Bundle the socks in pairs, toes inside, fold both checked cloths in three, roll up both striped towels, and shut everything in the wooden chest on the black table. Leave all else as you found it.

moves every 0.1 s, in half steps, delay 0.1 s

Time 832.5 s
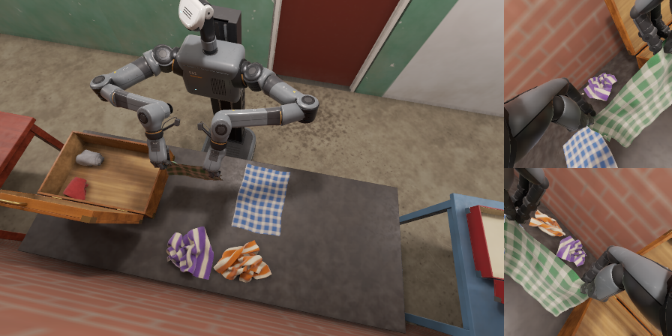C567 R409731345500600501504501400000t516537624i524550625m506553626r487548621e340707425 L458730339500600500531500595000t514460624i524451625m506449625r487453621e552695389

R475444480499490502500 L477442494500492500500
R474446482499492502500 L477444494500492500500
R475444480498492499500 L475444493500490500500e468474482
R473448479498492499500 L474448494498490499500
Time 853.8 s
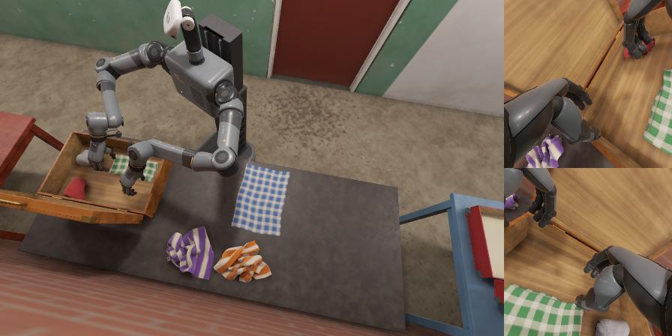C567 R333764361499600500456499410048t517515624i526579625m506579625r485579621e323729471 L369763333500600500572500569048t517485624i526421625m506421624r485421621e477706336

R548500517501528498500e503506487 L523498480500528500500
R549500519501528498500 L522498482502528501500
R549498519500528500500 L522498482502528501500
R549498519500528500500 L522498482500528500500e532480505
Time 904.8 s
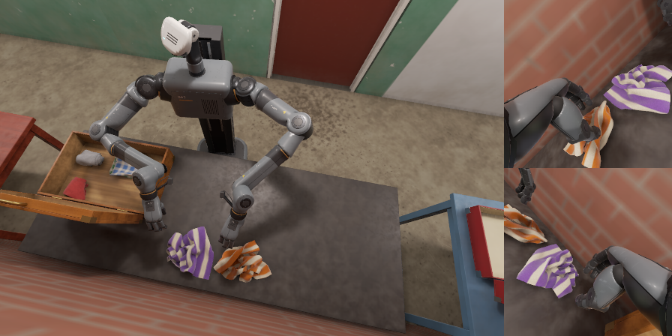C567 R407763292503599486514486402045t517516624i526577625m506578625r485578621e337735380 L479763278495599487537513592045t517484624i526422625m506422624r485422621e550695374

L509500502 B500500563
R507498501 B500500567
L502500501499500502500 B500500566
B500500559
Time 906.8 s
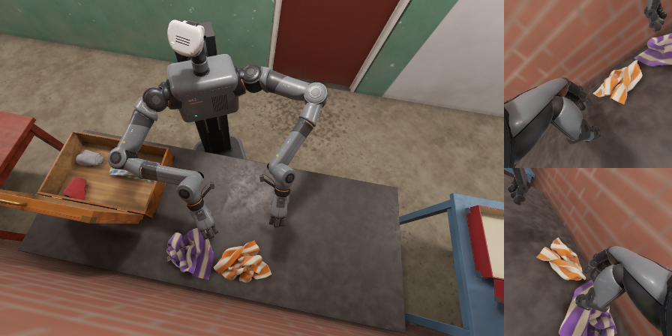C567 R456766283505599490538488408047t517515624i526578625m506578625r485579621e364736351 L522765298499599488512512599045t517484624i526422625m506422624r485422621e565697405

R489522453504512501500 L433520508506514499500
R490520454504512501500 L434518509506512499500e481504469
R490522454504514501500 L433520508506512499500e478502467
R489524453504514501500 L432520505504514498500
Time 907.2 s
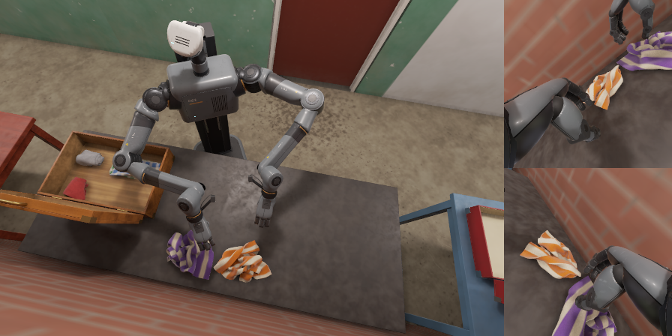C567 R453771273503600493529492405049t517514624i526579625m506579625r485579621e370736348 L507769299499600492521508597045t517484624i526422625m506422624r485422621e561698398

R488524454504514501500 L434520506504514498500
R489522453504514501500 L434518506506514499500
R490522454504514501500 L433518508506512499500
R489520456503514502500 L434520506506512499500
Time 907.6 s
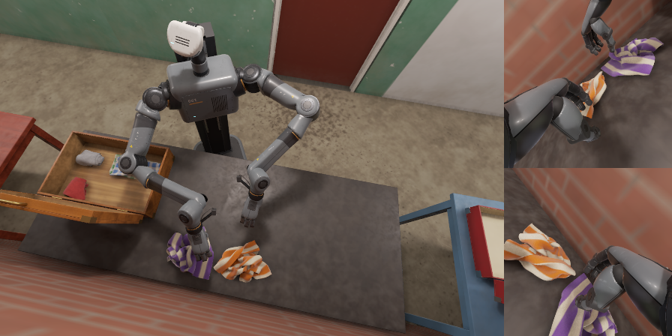C567 R451776262502600497519497402049t517514624i526579625m506579625r485579621e377736346 L493774300499600496531504595045t517484624i526422625m506422624r485422621e556700391

R489522456505514504500 L434520506506514499500e468504467
R489524456504512501500 L434518506504514498500e465502467
R491534463503508500500 L435520505503512500500
R494542469500504500500 L438522504500512500500
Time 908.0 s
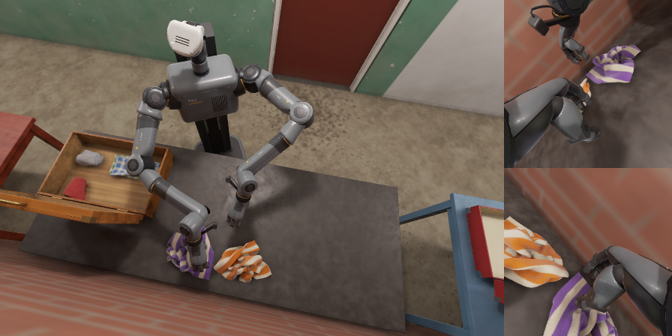C567 R448781253500600500510500400049t517514624i526579625m506579625r485579621e384736344 L479778301500600500540500591045t517484624i526422625m506422624r485422621e549702384

R496546473 L438522504500512500500
R497546475497502500500 L439522506500512500500
R496546476497504500500 L439522506499510502500
R496546476 L441522504499510502500e465516477
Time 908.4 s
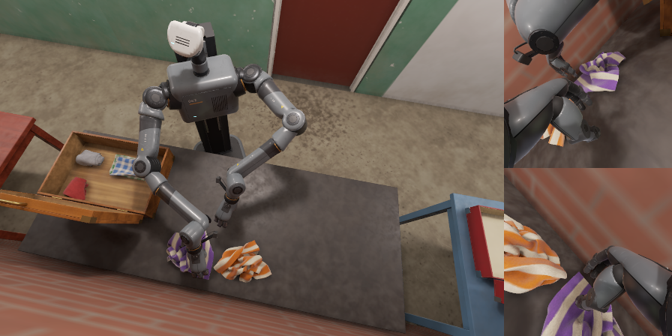C567 R447791247500600500508500400049t517514624i526579625m506579625r485579621e391738344 L465783302500600500548500587045t517484624i526422625m506422624r485422621e542707379

R497548475500502500500 L438524504500512500500
R496544476500502500500 L443520504500512500500
R497526485 L465512503
R499508494
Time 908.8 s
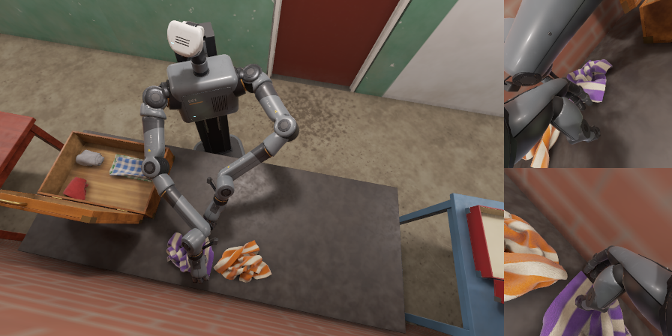C567 R446800242500600500506500400049t517514624i526579625m506579625r485579621e400739344 L453788303500600500555500583045t517484624i526422625m506422624r485422621e535710375

hold
hold
hold
hold
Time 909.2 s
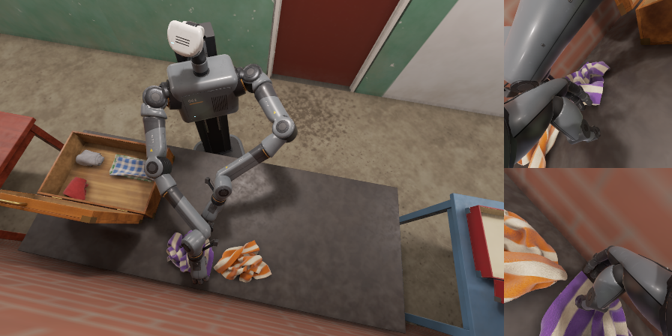C567 R447800242500600500506500400049t517514624i526579625m506579625r485579621e400739344 L452788303500600500555500583045t517484624i526422625m506422624r485422621e535710375

R499500502
hold
R499498502
hold
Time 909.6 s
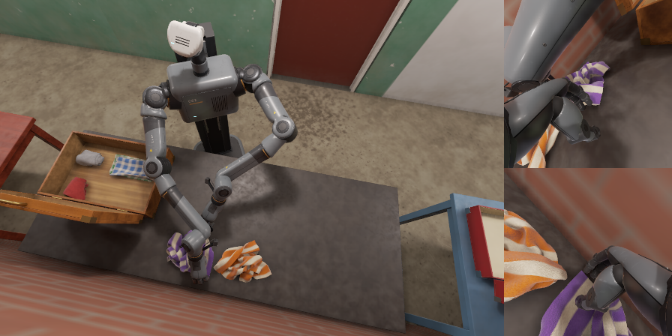C567 R446800242500600500506500400049t517514624i526579625m506579625r485579621e399739344 L452788303500600500555500583045t517484624i526422625m506422624r485422621e535710375

hold
hold
R500510500
R500522500
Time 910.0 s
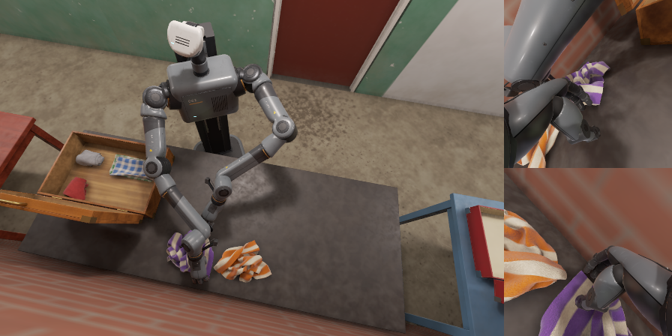C567 R446801242500600500506500400049t517514624i526579625m506579625r485579621e400739344 L452788303500600500555500583045t517484624i526422625m506422624r485422621e535710375

R502528501
R500524500
R499514502
hold
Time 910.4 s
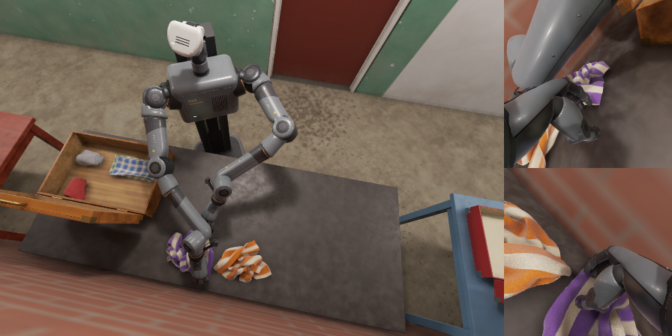C567 R446806242500600500506500400049t517514624i526579625m506579625r485579621e402740345 L452788303500600500555500583045t517484624i526422625m506422624r485422621e535710375

hold
hold
hold
R503500500e499488494
Re496484492
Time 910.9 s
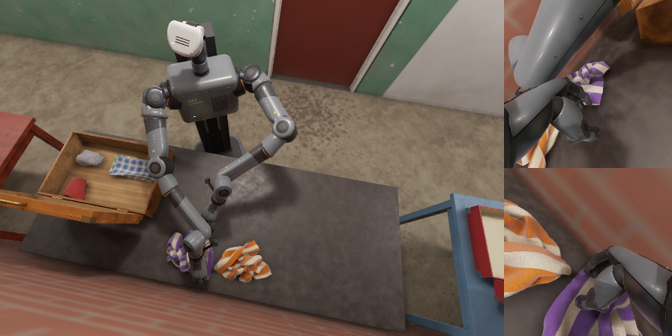C567 R446806242500600500506500400049t517514624i526579625m506579625r485579621e402739344 L452788303500600500555500583045t517484624i526422625m506422624r485422621e535710375

hold
R502504501e499490494
R500508500e502494497
R497512500
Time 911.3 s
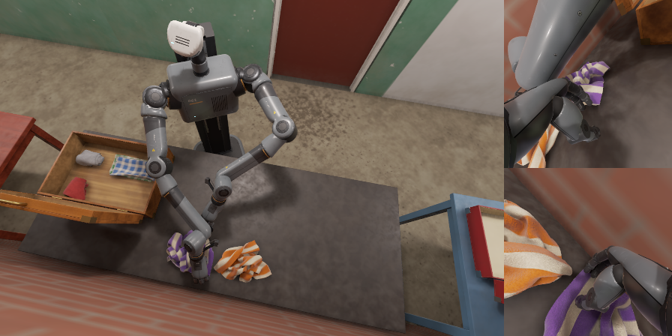C567 R446806242500600500506500400049t517514624i526579625m506579625r485579621e402737343 L452788303500600500555500583045t517484624i526422625m506422624r485422621e535710375

R499516502
R499516502
hold
hold
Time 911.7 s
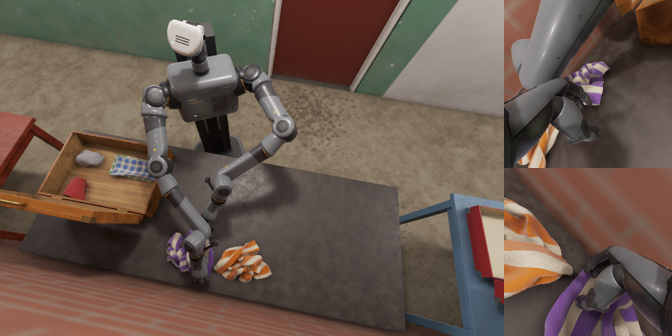C567 R446807242500600499506499400049t517514624i526579625m506579624r485579621e403738344 L452788303500600500555500583045t517484624i526422625m506422624r485422621e535710375

hold
R500514503e501494496
R500514503503500500500t501501500e497482490
Re496476489
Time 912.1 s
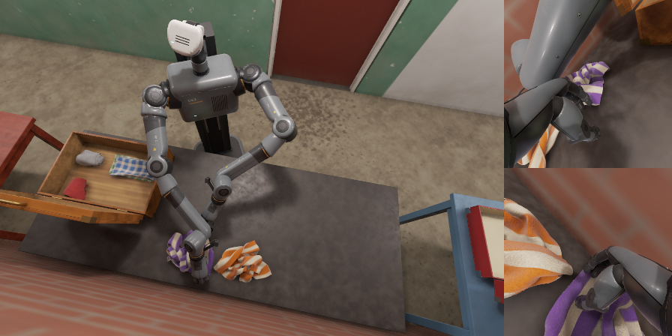C567 R446807242500600499506499400049t516514624i526579625m506579624r485579621e402735343 L452788303500600500555500583045t517484624i526422625m506422624r485422621e535710375

R500514503e499478489
Rt501501500e502480491
R502516504e506478492 L500502497
Re509476492
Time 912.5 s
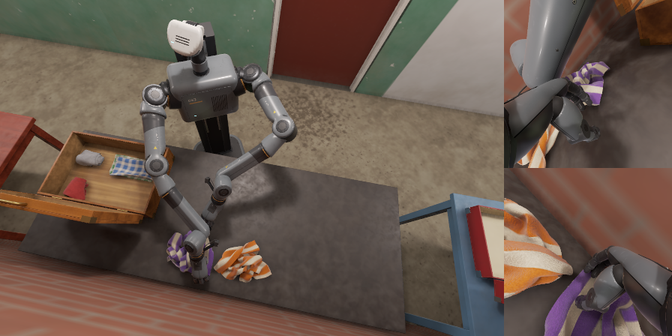C567 R446807241500600499506499400049t517514624i526579625m506579624r485579621e402730340 L452788303500600500555500583045t517484624i526422625m506422624r485422621e534710375

Re512476492
Rt501504500i500497500m500497500r500497500e512480494
R502516507t500505500i500495500m500495500r500495500
R503516510
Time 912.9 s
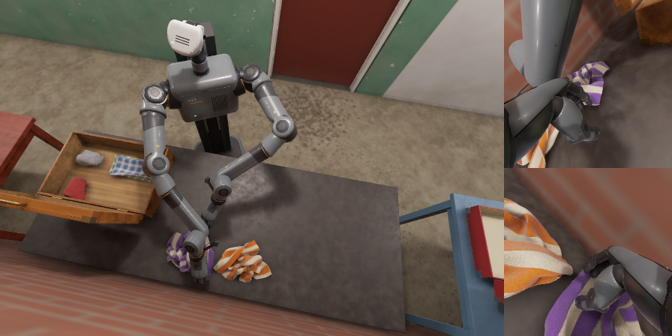C567 R446807241500600499506499400046t516515624i526577625m506578624r485577621e403724339 L452788303500600500555500583045t517484624i526422625m506422624r485422621e534710375

R500516510t501505500i500495500m500496500r500495500
R500516510t501505500i500495500m500496500r500495500
R500516510i499495500m500496501
R501516508t501504500i499495500m500496501r500496500
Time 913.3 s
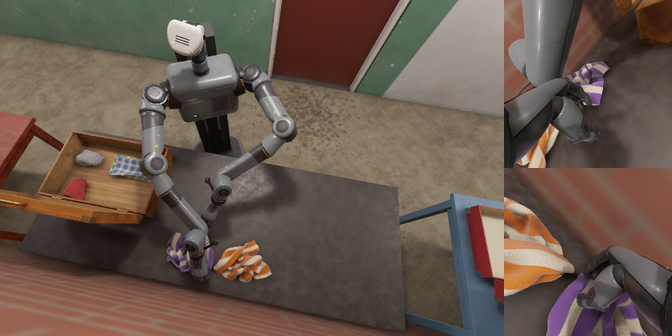C567 R446807243500600499506499400037t516519623i526573625m506573624r485571621e401723339 L452788303500600500555500583045t517484624i526422625m506422624r485422621e534710375

Rt501504500i499494500m500496500r500496500
R501516506t501504500i499494500m500495500r500496500
Rt501505500i499494500m500495500r500496500
Rt501505500i499494499m500496500r500496500
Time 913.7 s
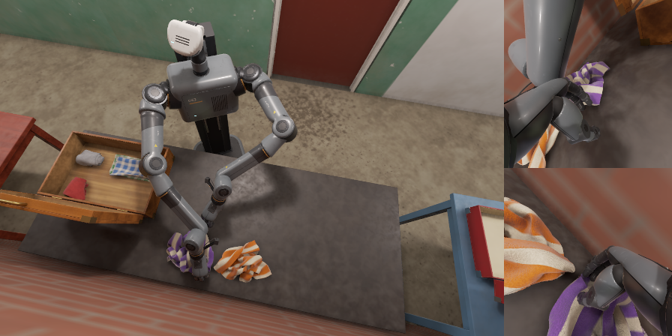C567 R446807243501600499506499400030t516522624i525567625m506568624r486567621e400723339 L452788303500600500555500583045t517484624i526422625m506422624r485422621e534710375

Rt501505500i499493499m500496500r500496500
Rt501505500m500496501r500496500
Rt501506500i500496500m500496501r500496500
R500516503502500501500t501506500i500496501m500496501r500496500
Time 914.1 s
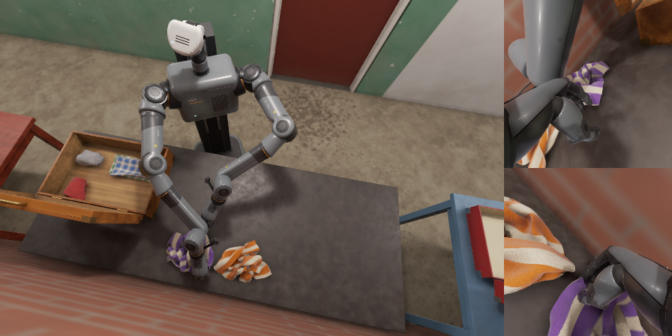C567 R446807243500600500506500400021t516525624i525561624m506563624r486562621e400723339 L452788303500600500555500583045t517484624i526422625m506422624r485422621e534710375

Rt500507500i500496500m500495500r500496500
Rt500507500i500495500m500495500r500496500
Rt500507500i499493500m500495500r500496500
Rt500503499m500495500r500495500
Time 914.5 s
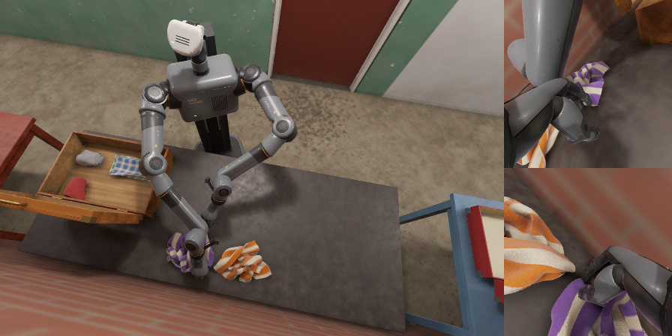C567 R446807243500600500506500400012t516529625i524556625m506558625r487557621e401723339 L452788303500600500555500583045t517484624i526422625m506422624r485422621e534710375

Ri499493499m500495500r500495500
Rt501506499m500499500r500495500
Rt502523493i499489495m500496497r501494500
Rt505537485i499482491m500492495
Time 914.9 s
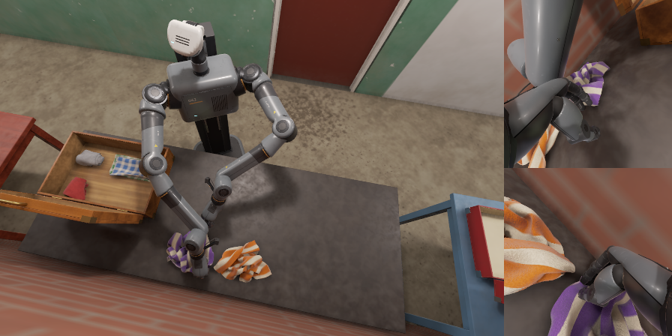C567 R446807243500600500506500400007t516530624i524550625m506557625r487551621e401723339 L452788303500600500555500583045t517484624i526422625m506422624r485422621e534710375

Rt506544477i498478487m500488493
Rt506541479i498478488m500489495r500499500
hold
Rt506540479i498477488m500489495
Rt506541478i498476487m500488494r500499500
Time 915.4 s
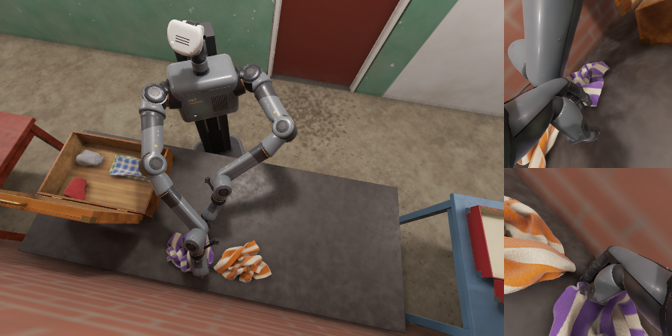C567 R446807244500600500506500400002t517535623i524551625m506555624r487548621e401723339 L452788303500600500555500583045t517484624i526422625m506422624r485422621e534710375

Ri498475487
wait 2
R498498499i498475487m500488494
R497482495
R497468490t506541478m500487494
R498458493
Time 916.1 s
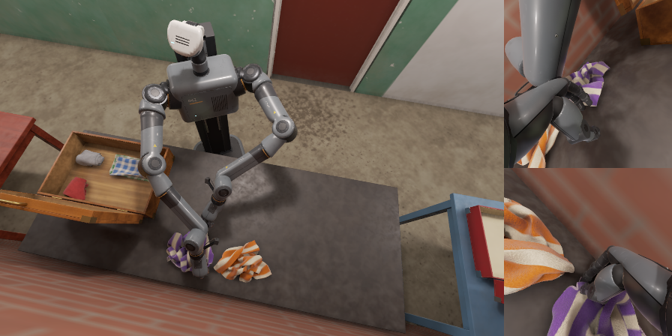C567 R446805243500600500506500400001t516536623i524551625m506555624r487548621e399721338 L452788303500600500555500583045t517484624i526422625m506422624r485422621e534710375

R492448497500502500500i498474486
R486440499500504500500e474454494
R482436501500506500500t507541478i498473486e470446496
R479438501500506500500
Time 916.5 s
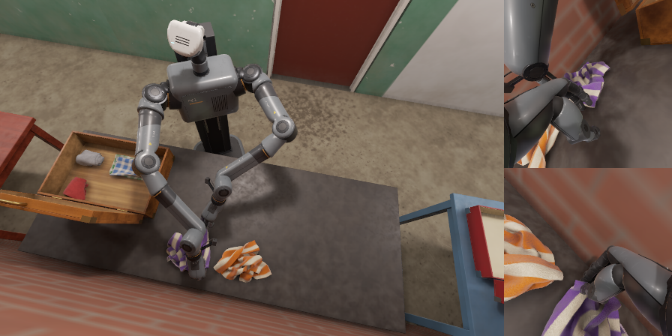C567 R444793242500600500504500400000t516536623i524551625m506554624r487548621e394712337 L452788303500600500555500583045t517484624i526422625m506422624r485422621e535710375

R482438501500506500500
R484440500500506500500m500487494
R489462501
R496488502
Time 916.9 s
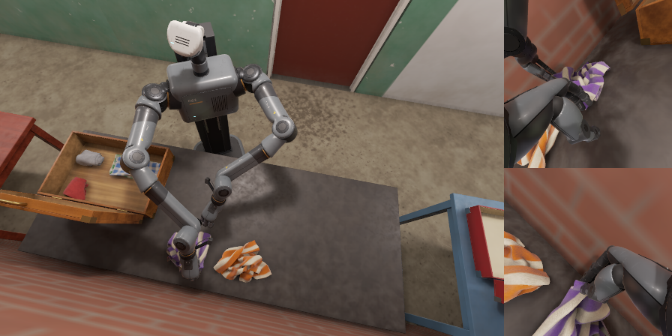C567 R440780242500600499499499400000t516536623i524551625m506554624r487548621e388705337 L452788303500600500555500583045t517484624i526422625m506422624r485422621e534710375

R500500500502500501500
Rt507542477
hold
hold
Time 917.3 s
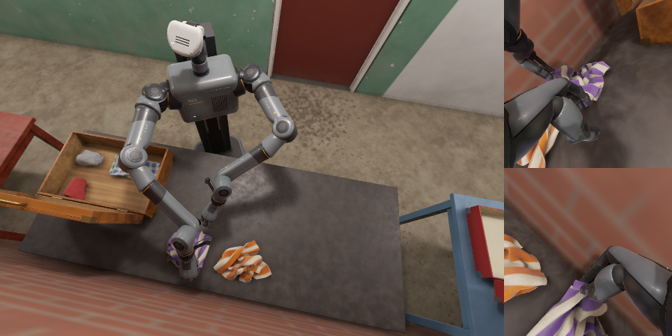C567 R440780242500600500499500400000t516536624i524551625m506554624r487548621e389705337 L452788303500600500555500583045t517484624i526422625m506422624r485422621e534710375

hold
R502500501 L502500501 B500500499
R508500503 L505500504 B501500496
R511500506500498500500 L507500508 B503500492
R512500507 L508500509500498500500 B504500487
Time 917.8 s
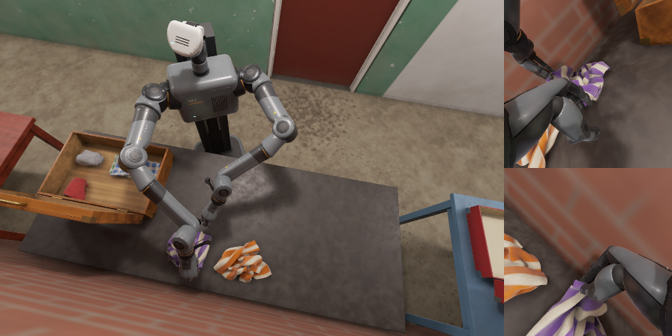C567 R439780242500600500498500400000t516536624i524551625m506554624r487548621e388705337 L452788303500600500556500583045t517484624i526422625m506422624r485422621e535710374

R515500510500498500500 L510500510500496500500 B505500484
R523500513500496500500 L514500514500496500500 B507500481
R533498513500494500500 L522500515500496500500 B508500480
R541500512501494498500 L529500515500494500500 B507500479
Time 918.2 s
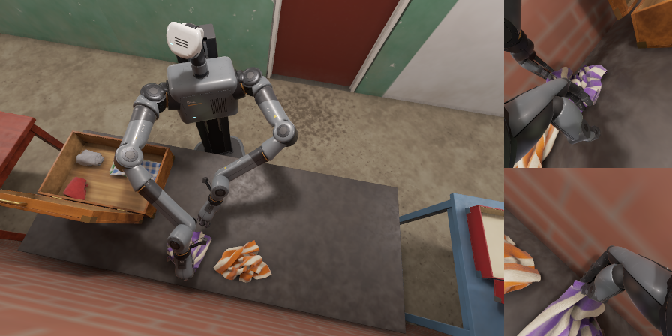C567 R434780242500600500496500400000t516536623i524551625m506554624r487548621e384705337 L448788303500600500558500581045t517484624i526422625m506422624r485422621e536710368

R548500513501492498500e521498496 L533502516500492500500 B507500478
R549500516500492500500e524494496 L535500517500492500500 B508500478
R550500514500492500500 L535500517501492498500 B508500480
R551502510500492500500 L534500515501492498500 B507500482
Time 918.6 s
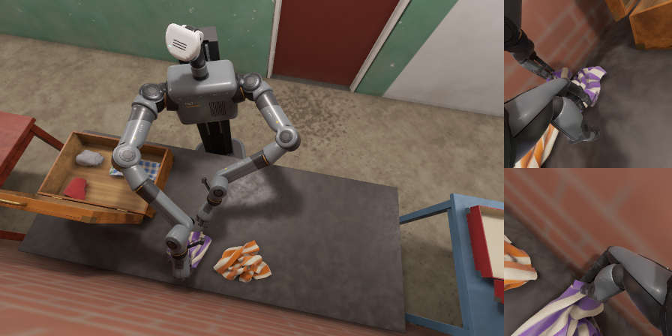C567 R432780243500600500495500400000t516536623i524551625m506554624r487548621e383704337 L447788303500600500558500581045t517484624i526422625m506422624r485422621e538711363

R551500507500492500500 L534500512500494500500 B505500484
R545498508500494500500 L531500509500494500500 B504500487
R539496508500494500500 L527500508500494500500e517494511 B503500491
R533498503 L523500506500496500500
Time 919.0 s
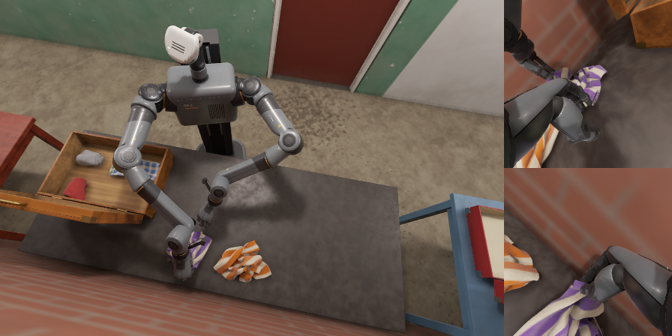C567 R435780242500600500496500400000t516536624i524551625m506554624r487548621e384705337 L449788303500600500558500582045t517484624i526422625m506422624r485422621e541710360

R527502501500496500500 L519500502500496500500
R523502500500496500500 L516502502500496500500
R514498498 L510498500
R508498499 L506500499
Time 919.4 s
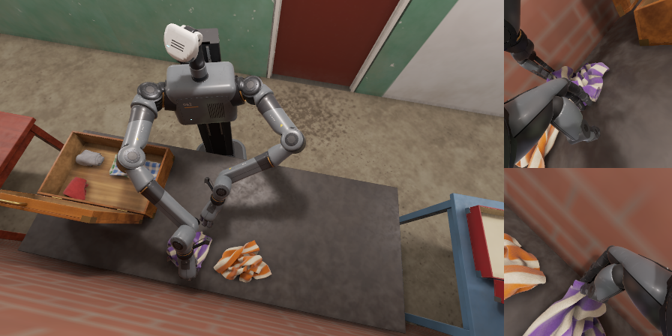C567 R439780242500600500499500400000t516536624i524551625m506554624r487548621e387705337 L452788303500600500556500583045t517484624i526422625m506422624r485422621e543710362

hold
hold
R499500502
hold
hold
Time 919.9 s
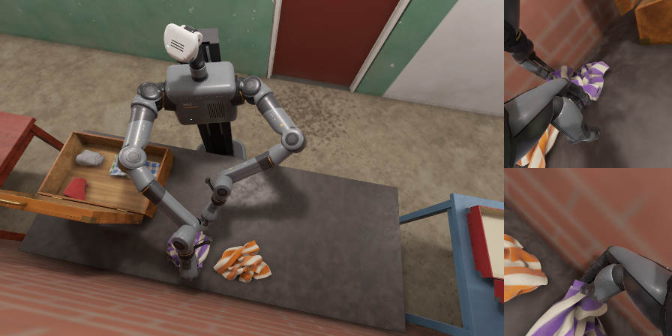C567 R440780242500600500499500400000t516536624i524551625m506554624r487548621e388705337 L452788303500600500556500583045t517484624i526422625m506422624r485422621e543710362

R497500500 L499498502
R500500500 L497504488500496500500
L494512459500486500500
L490518439500480500500
L488518432500478500500
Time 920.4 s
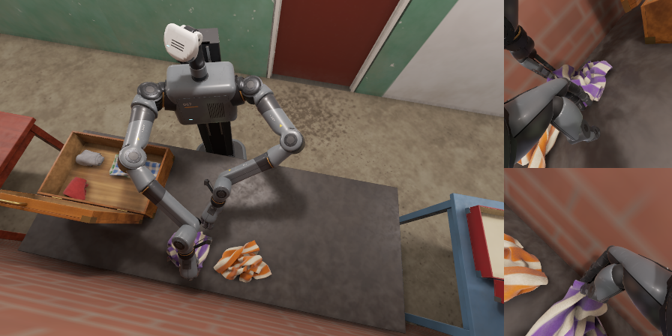C567 R440780242500600500499500400000t516536624i524551625m506554624r487548621e388706337 L451790298500600500550500587045t517484624i526422625m506422624r485422621e538713359

L489518430500476500500
L488518432500476500500
L490514446498480499500
L495506471
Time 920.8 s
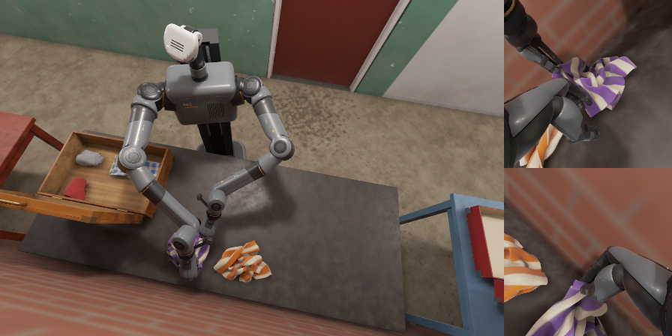C567 R440780242500600500499500400000t516536624i524551625m506554624r487548621e388706337 L449794283500600501535499594045t517484624i526422625m506422624r485422621e528718355

hold
hold
hold
hold
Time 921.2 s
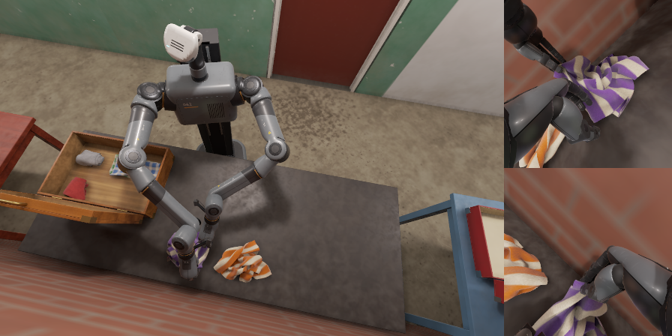C567 R440780242500600500499500400000t516536624i524551625m506554624r487548621e388706337 L449794281500600500532500595045t517484624i526422625m506422624r485422621e527718355

L495510481500496500500
L488520460500492500500
L486524450500490500500
L488520454500492500500
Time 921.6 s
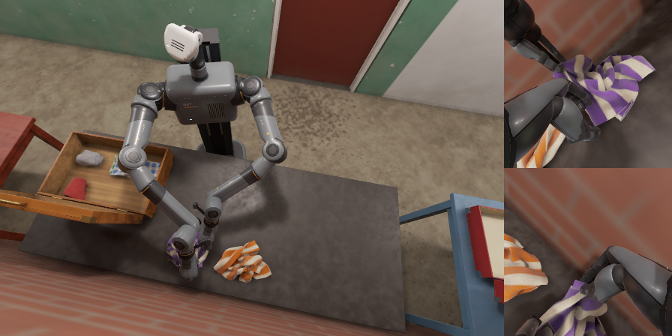C567 R440780242500600500499500400000t516536623i524551625m506554624r487548621e388706337 L447797275500600500529500596045t517484624i526422625m506422624r485422621e520721353

L493512474499494502500
hold
hold
hold
